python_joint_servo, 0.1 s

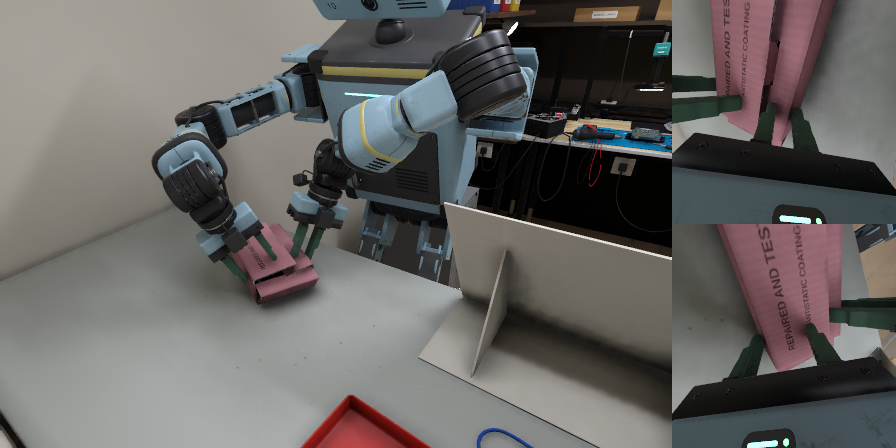R joints 101 23 -85 73 -76 91 -9, 511 -93 63, -35 22 -91, -77 48 41, 60. L joints 129 6 -121 115 64 -52 -2, 425 -43 59, 37 -23 -90, -76 48 -43, 23. Torso joints 445. Base. Camera 974 383 497, -75 -46 -48, -51 86 -4
right.servo_j([1.761, 0.403, -1.485, 1.276, -1.322, 1.583, -0.151])
right.gripper.move(0.060)
left.servo_j([2.253, 0.111, -2.118, 2.001, 1.110, -0.905, -0.031])
left.gripper.move(0.023)
torso.move(0.445)
base.move(0.000, 0.000, 0.000)

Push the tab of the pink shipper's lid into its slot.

right.servo_j([1.761, 0.401, -1.486, 1.264, -1.326, 1.583, -0.160])
left.servo_j([2.247, 0.107, -2.121, 1.991, 1.109, -0.900, -0.036])
left.gripper.move(0.020)
